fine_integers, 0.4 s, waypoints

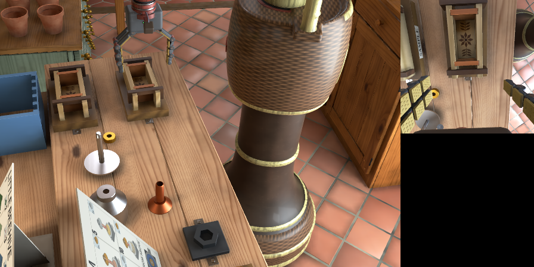R 423 302 173, 1 0 -100, -93 -38 -1, 126. Base. Camera 182 1433 941, 5 -75 -66, -99 -11 5
42314,30152,17306,-26025,17530,-158,12611,0,0,0

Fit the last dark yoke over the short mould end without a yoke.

42436,30231,17422,-26095,17570,-117,12609,10,-1,-1
